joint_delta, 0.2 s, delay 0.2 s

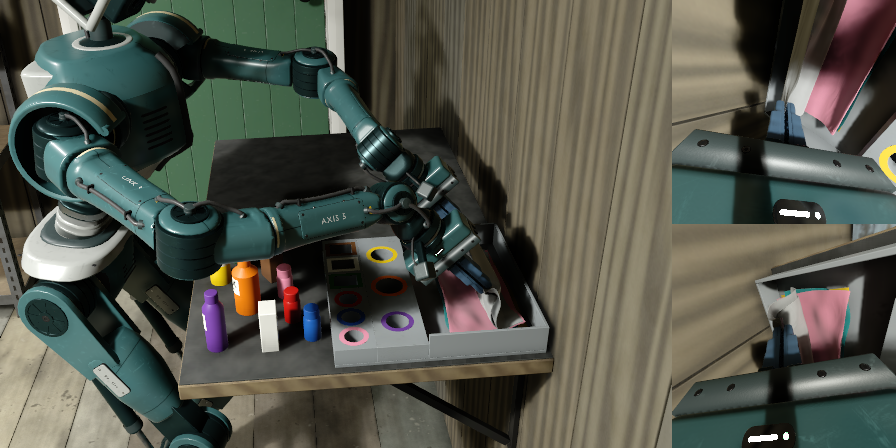R joints 81 40 -88 78 60 -48 -53, 684 -209 915, 67 15 -73, -71 -14 -69, 2. L joints 86 -1 -97 62 -134 75 -5, 650 -22 916, 67 15 -73, -71 -16 -69, 2. Torso joints 355. Base. Camera 627 -1234 1608, -14 85 -50, 99 15 -3

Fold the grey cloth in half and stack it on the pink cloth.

R479523496539471507530498 L484507486538481509538498 B500500500
